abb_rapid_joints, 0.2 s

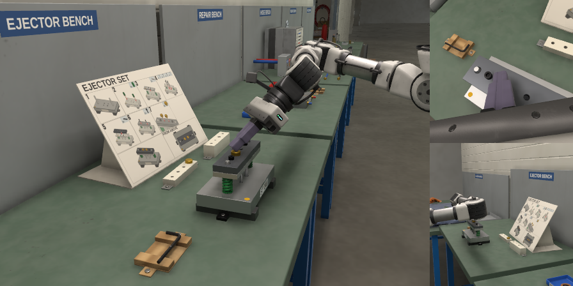R joints 17 99 -85 127 -124 66 68, 594 413 142, 45 59 -66, 80 -60 0, 0. Torso joints 613. Base. Camera 158 1130 435, 54 -78 -32, -83 -56 -2
MoveAbsJ [16.5,98.9,-84.7,127.3,-123.8,66.1,68.4], vmax, fine, tool0;
g_MoveTo 0.0;
Set_torso [612.8];
Set_base [0.0,0.0,0.0];

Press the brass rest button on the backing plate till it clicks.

MoveAbsJ [16.3,98.9,-84.9,127.1,-123.4,66.2,68.3], vmax, fine, tool0;
Set_base [0.0,-0.1,0.0];
